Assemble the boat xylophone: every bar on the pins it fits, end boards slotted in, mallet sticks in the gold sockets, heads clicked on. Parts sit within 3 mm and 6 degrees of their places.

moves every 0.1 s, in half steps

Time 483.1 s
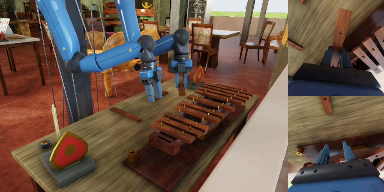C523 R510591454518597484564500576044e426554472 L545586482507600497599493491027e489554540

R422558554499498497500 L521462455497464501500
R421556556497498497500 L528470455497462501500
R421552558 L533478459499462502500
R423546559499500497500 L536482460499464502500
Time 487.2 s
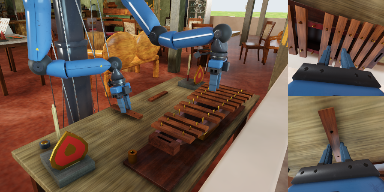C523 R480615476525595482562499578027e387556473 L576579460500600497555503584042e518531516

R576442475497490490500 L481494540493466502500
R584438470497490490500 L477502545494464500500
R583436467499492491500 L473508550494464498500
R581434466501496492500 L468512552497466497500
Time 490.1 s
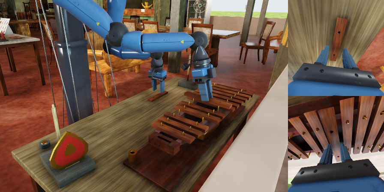C523 R564584440522596481565500576027e472523464 L523613536510599512423500564044e449554572

R499506504501498498500 L500542500
R497512503 L500542500
R498518499500500500500 L500530500500500500460
R500522500 L500516500500500500460
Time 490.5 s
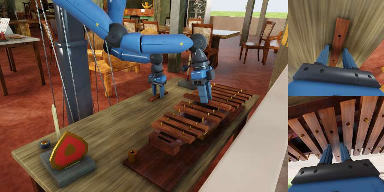C523 R564586441523596481565500576027e472524464 L523621536509599512423500564044e450554572

R500522500 L500504500500500500460
R500520500 L500500500
R500516500500500500510 L500500500500500500462
R500508500500500500504
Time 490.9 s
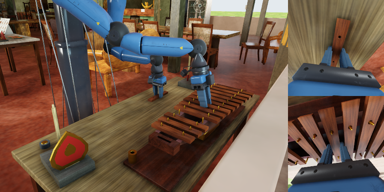C523 R564591441522596481565500576027e473523464 L523622536509599512423500564027e450554572

hold
R500500500
hold
hold
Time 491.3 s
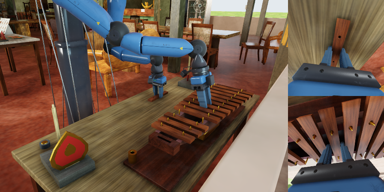C523 R564591441522596481565500576031e473523464 L523622536509599512423500564027e450554572

hold
hold
R500476500 L500484500
R494454498500498500503 L501468496500502500500
R468456482500488500500 L510460474498512499500
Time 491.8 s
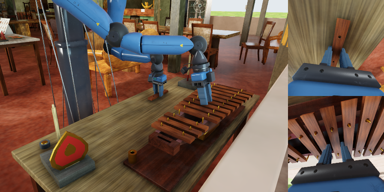C523 R564588441523596481565500576031e472524464 L523620536509599512423500564027e450554572

R439472462501478503500 L519456449496522499500
R419482448501470503500 L523454432496530499500
R410486443503466503500 L525452422496534499500
R407490441502464505500 L525450417496536499500
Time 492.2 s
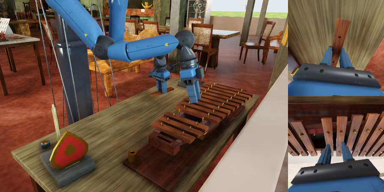C523 R548581431525596487547500588034e457537460 L528609522513599507438503579027e459556568

R407494441502464507500 L523450417498536499500
R407500441502466507500 L521450416498536499500
R408502442502466507500 L518450413498534499500
R407506440502466507500 L515450409497534501500
